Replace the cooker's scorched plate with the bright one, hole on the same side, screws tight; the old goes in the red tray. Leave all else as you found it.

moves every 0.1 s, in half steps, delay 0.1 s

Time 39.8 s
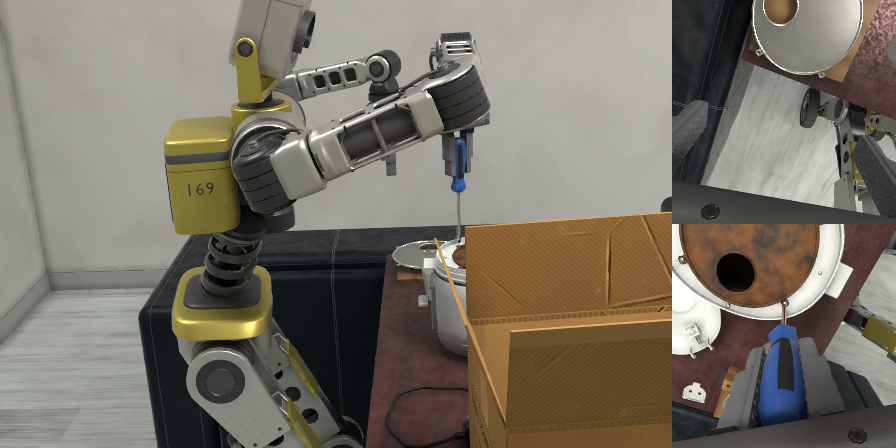C519 R544623668499600499410499457024e536573597 L516644755500600500507500400110e451605783

R499498502499616497500e488470505
R499500502499616497500
R499500502497616497500
R499500502497618497500
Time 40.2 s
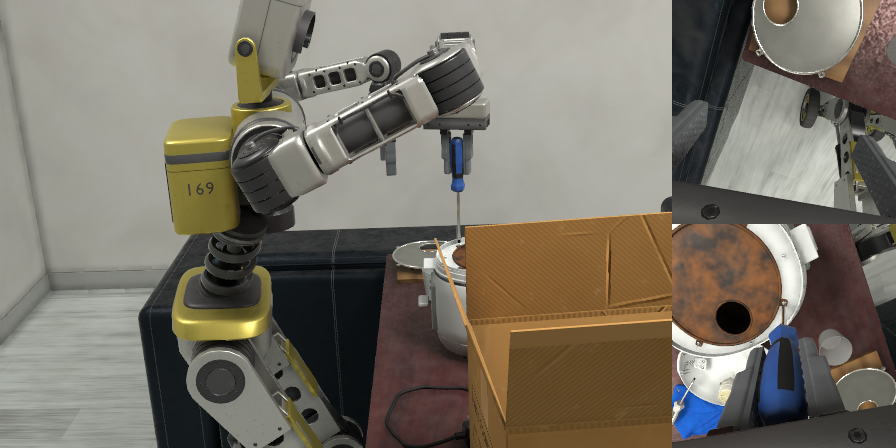C519 R544623669499600498409500540024e534567598 L516644755500600500507500400110e451605783

R498500499499618496500
R498500499499616496500e481466507
R500498500499616496500
R499498502499614496500
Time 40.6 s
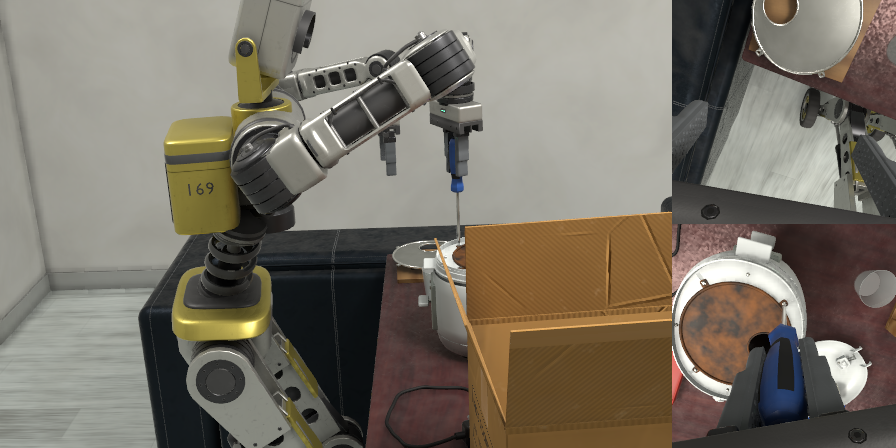C519 R544624669500600497472503596024e531561600 L516644755500600500507500400110e451605783

R499500502499602497500
R500502500499584497500
R500504500501548498500
R498504499500516500500
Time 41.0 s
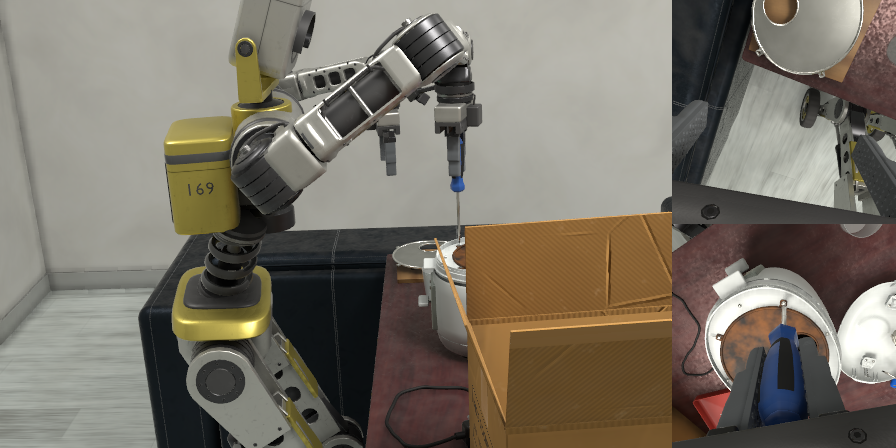C519 R544624669500600497539503592024e527556602 L516644755500600500507500400110e451605783

R501506498
R500508500500500500500
R500508500
hold
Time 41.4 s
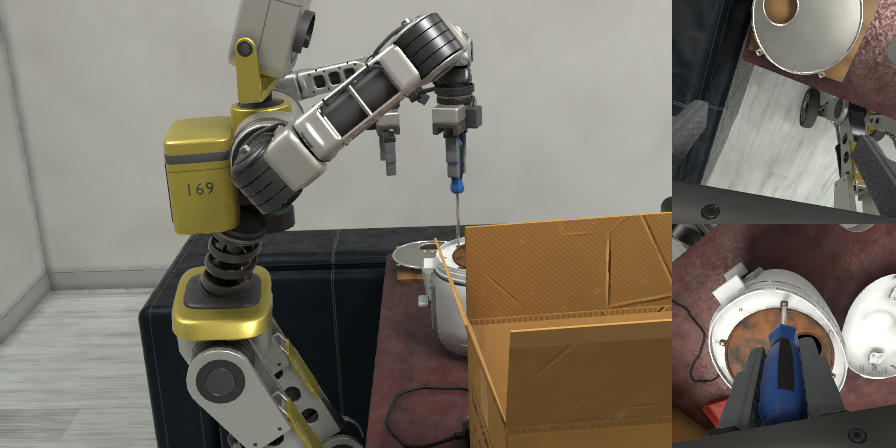C519 R543624669500600497542503591024e527556602 L516644755500600500507500400110e451605783

hold
R500500500
R500494500
R500496500
R500502500
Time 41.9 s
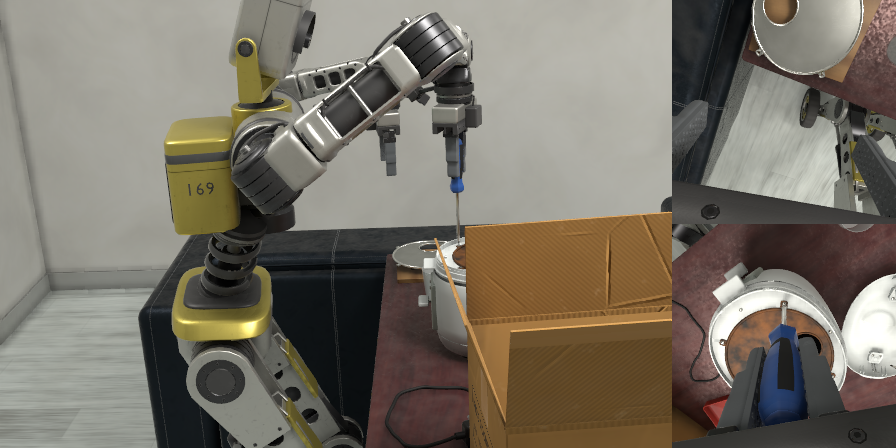C519 R543624669500600497542503591024e527555602 L516644755500600500507500400110e451605783

R500508500
R500510500
hold
hold
R500508500500494500500
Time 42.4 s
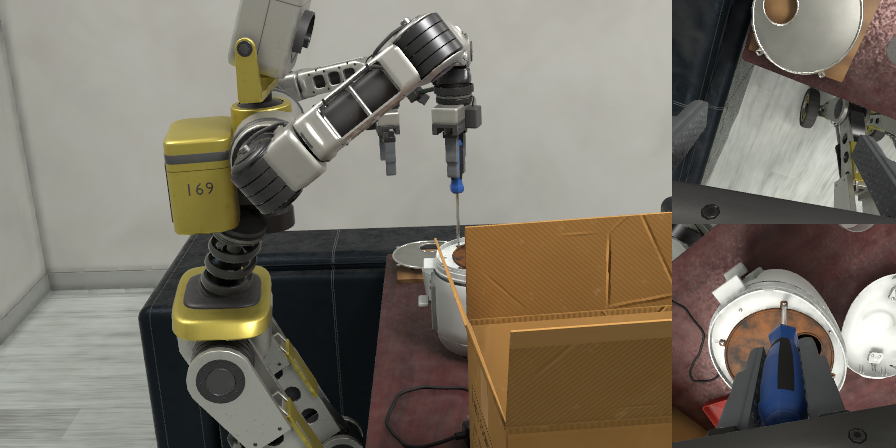C519 R543624669500600497542503591024e527556602 L516644755500600500507500400110e451605783

R500508500502490501500
R500508492508492500500
R498508485515490500500
R500508487511464499500
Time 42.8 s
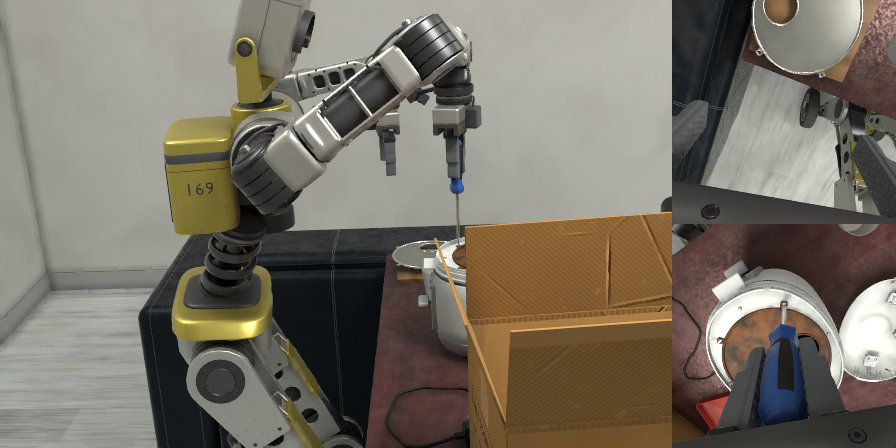C519 R543624668500600499538501593024e527556600 L516644755500600500507500400110e451605783

R499508497503434499500
R500508508492422500500
R500508515485418500500
R499508510490408499500e510518522
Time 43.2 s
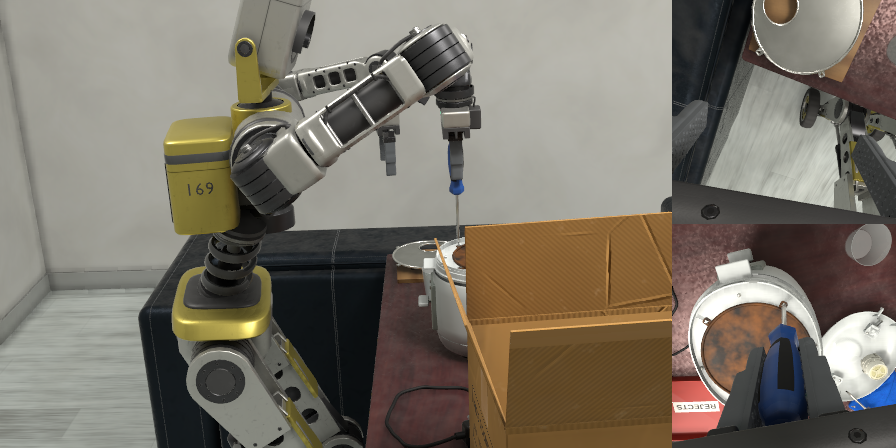C519 R543624668500600501499499600024e529559597 L516644755500600500507500400110e451605783

R497508501498396499500e511520497
R499508496502388501500e515526486
R499508496502386501500e515528486
R501508498500388500500
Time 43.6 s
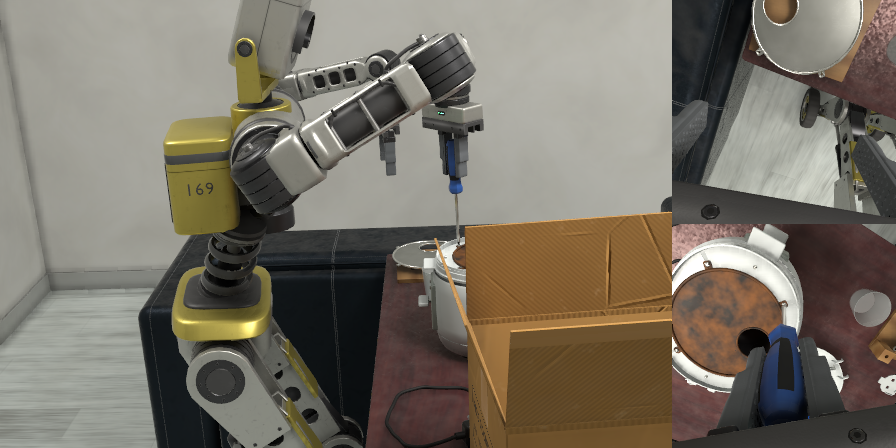C519 R543624669502600498433503574024e532563598 L516644755500600500507500400110e451605783

R501508498500388500500
R501508498500388500500
R501508496500386500500
R503508499500386500500
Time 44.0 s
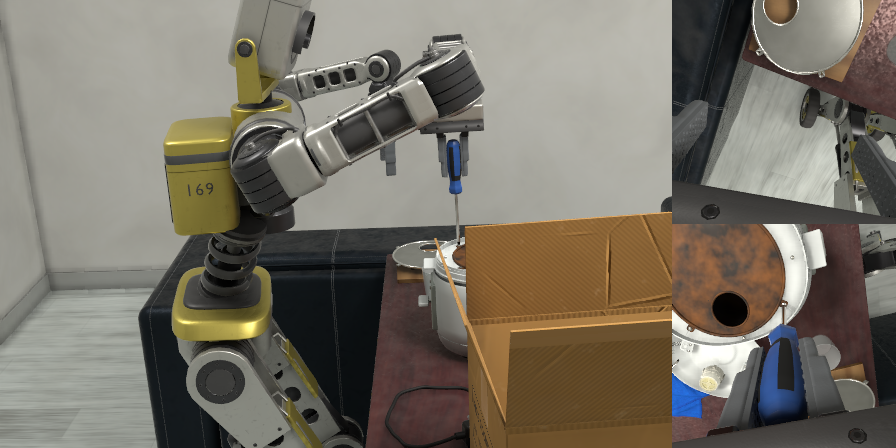C519 R542624668503600500400503492024e535570596 L516644755500600500507500400110e451605783

R503508499500388500500
R503508499500388500500e508522494
R503508499500386500500e508522496
R504508499500386500500e508524496
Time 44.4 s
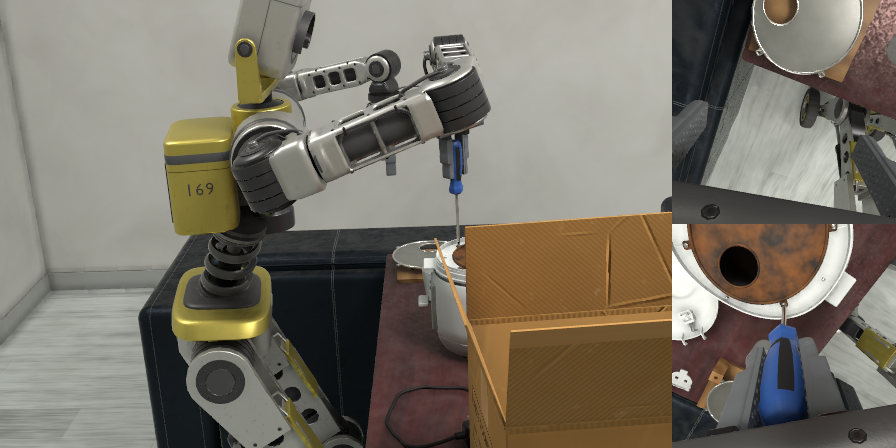C519 R543624667502600502430503428024e536573595 L516644755500600500507500400110e451605783

R504508499500388500500e508526496
R504508499500388500500e508526500
R504508501500386500500e508524502
R504508501500386500500e506522506
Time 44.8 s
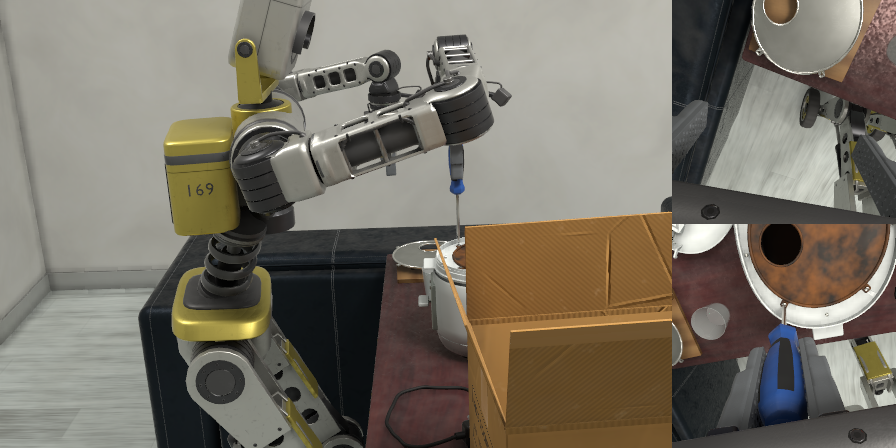C519 R543624667500600502505502400024e537578595 L516644755500600500507500400110e451605783

R503508503500390500500e505518506
R503508503500402500500
R501508503500420500500
R502508501502452501500
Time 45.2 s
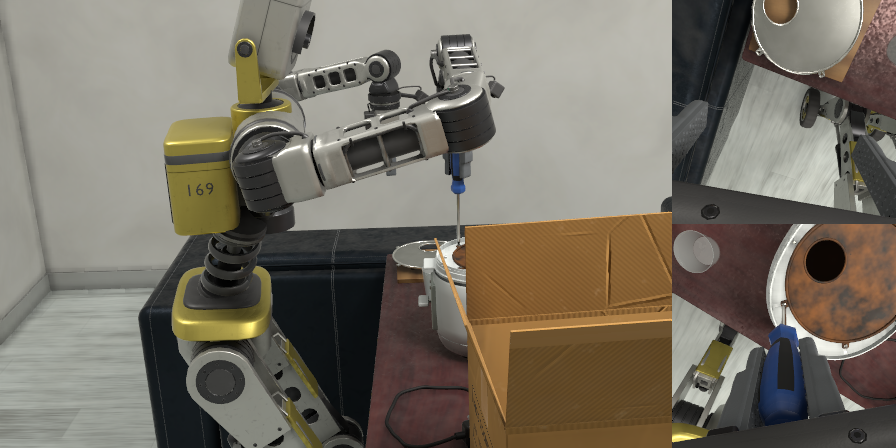C519 R544624668499600501573502432024e538581596 L516644755500600500507500400110e451605783

hold
hold
R499508502500498500500
R499508502500500500500
